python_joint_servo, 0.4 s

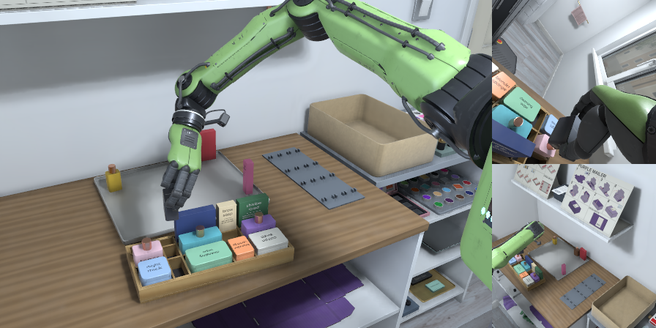R joints -44 112 79 55 29, 464 -444 174, 44 6 -90, -3 100 6, 50, tips 17 12 125, 20 77 125, 4 77 125, -10 40 66. Torso joints 707. Base. Camera 502 319 662, -21 -85 -48, -97 23 2
arm.servo_j([-0.772, 1.950, 1.385, 0.963, 0.502])
arm.gripper.move(0.050)
arm.move_thumb(0.017, 0.012, 0.125)
arm.move_index(0.020, 0.077, 0.125)
arm.move_middle(0.004, 0.077, 0.125)
arm.move_ring(-0.010, 0.040, 0.066)
torso.move(0.707)
base.move(0.000, 0.000, 0.000)

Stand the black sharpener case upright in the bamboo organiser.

arm.servo_j([-0.802, 2.032, 1.525, 0.891, 0.396])
arm.gripper.move(0.035)
arm.move_thumb(0.017, 0.019, 0.125)
arm.move_index(0.020, 0.072, 0.125)
arm.move_middle(0.004, 0.073, 0.124)
arm.move_ring(-0.010, 0.041, 0.066)
